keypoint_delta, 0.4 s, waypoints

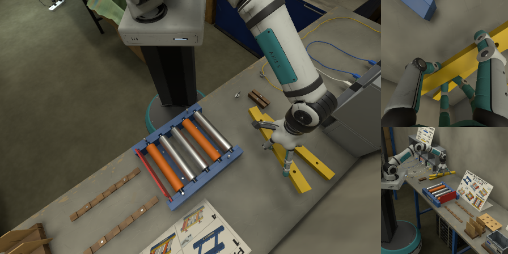R 270 614 221, 5 100 1, 93 -5 35, 33, tips 0 -25 146, 90 -29 145, 14 20 146, -14 20 146, -100 -33 140. Camera 721, -6 90 44, 100 7 0

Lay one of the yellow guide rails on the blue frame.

R456461488536501515512495485t500514493i499500500m496488494r504489495l501500501
